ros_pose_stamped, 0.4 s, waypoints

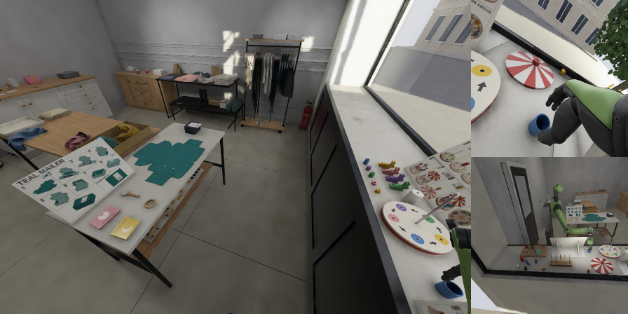R 476 -576 73, 0 0 -100, -17 -99 0, 52, tips 14 13 125, 24 80 126, 6 80 125, -10 40 66. Base. Camera 130 28 672, 73 26 -63, 34 -94 0
pose: {position: {x: 0.4763, y: -0.5757, z: 0.0730}, orientation: {x: 0.996, y: -0.086, z: -0.001, w: 0.000}}
gripper: {position: 0.0521}
thumb: {thumb_x: 0.0144, thumb_y: 0.0131, thumb_z: 0.1245}
index: {index_x: 0.0242, index_y: 0.0805, index_z: 0.1257}
middle: {middle_x: 0.0063, middle_y: 0.0799, middle_z: 0.1254}
ring: {ring_x: -0.0098, ring_y: 0.0402, ring_z: 0.0656}
base: {forward: 0.0000, left: 0.0000, turn_left: 0.000}

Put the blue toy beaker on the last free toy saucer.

pose: {position: {x: 0.4740, y: -0.5759, z: 0.0365}, orientation: {x: 0.998, y: -0.055, z: 0.000, w: 0.001}}
gripper: {position: 0.0522}
thumb: {thumb_x: 0.0145, thumb_y: 0.0125, thumb_z: 0.1245}
index: {index_x: 0.0241, index_y: 0.0807, index_z: 0.1258}
middle: {middle_x: 0.0063, middle_y: 0.0800, middle_z: 0.1254}
ring: {ring_x: -0.0098, ring_y: 0.0404, ring_z: 0.0653}
base: {forward: 0.0001, left: 0.0000, turn_left: 0.000}
